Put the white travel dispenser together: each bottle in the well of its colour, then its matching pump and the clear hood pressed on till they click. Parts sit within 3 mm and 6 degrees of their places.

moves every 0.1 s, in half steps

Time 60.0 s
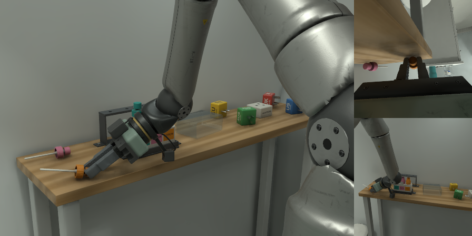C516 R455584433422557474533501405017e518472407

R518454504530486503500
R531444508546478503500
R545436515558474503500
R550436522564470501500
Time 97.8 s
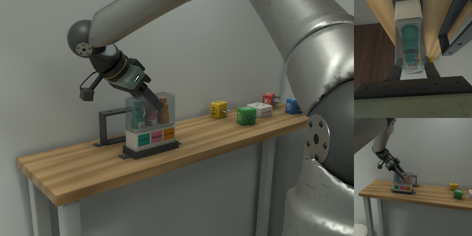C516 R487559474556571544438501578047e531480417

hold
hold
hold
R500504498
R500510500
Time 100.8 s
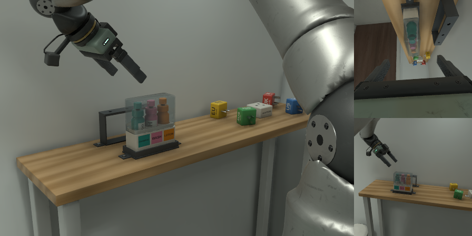C516 R474539463555571544437501578110e524473410

done
